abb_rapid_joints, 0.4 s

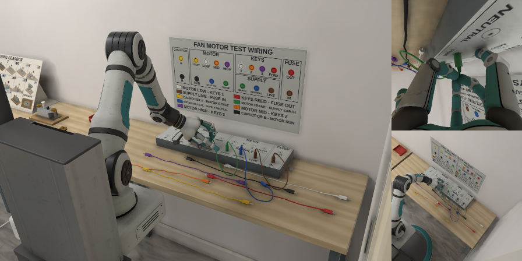R joints -19 37 109 -82 51 112, 659 5 86, 50 -64 -59, 66 -16 73, 3, tips 0 -8 132, 56 -8 153, 7 8 133, -7 8 132, -112 -36 129. Torso joints 604. Base. Camera -489 -626 814, 75 47 -46, 51 -86 -5
MoveAbsJ [-19.1,37.4,108.9,-81.9,50.8,112.3], vmax, fine, tool0;
g_MoveTo 3.2;
Set_thumb [0.0,-7.8,131.9];
Set_index [56.2,-7.6,152.6];
Set_middle [6.6,8.4,132.7];
Set_ring [-6.7,7.9,132.3];
Set_little [-111.9,-35.9,129.4];
Set_torso [603.8];
Set_base [0.0,0.0,0.0];

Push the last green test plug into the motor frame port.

MoveAbsJ [-19.3,35.5,109.4,-78.6,49.8,108.6], vmax, fine, tool0;
g_MoveTo 18.8;
Set_thumb [0.0,-16.5,132.5];
Set_index [126.7,-41.9,111.3];
Set_middle [9.9,13.9,133.3];
Set_ring [-10.2,14.1,131.9];
Set_little [-112.0,-35.9,129.3];
Set_base [-0.1,-0.1,0.0];
